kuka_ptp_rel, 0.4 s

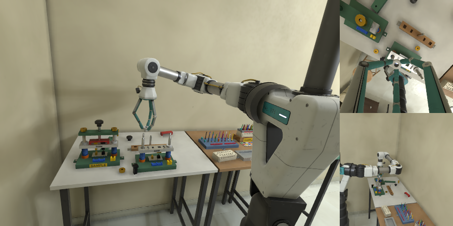R joints 90 70 -76 105 -88 102 14, 460 -336 207, 0 0 -100, -94 -35 0, 23, tips 0 -17 199, 16 9 199, -16 9 199. Torso joints 359. Base. Camera 321 417 515, 4 -96 -28, -99 -7 10

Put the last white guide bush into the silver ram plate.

PTP_REL {A1 -2.61, A2 -0.34, A3 -0.87, A4 0.44, A5 -1.81, A6 -2.58, A7 0.28}
GRIP(8.2)
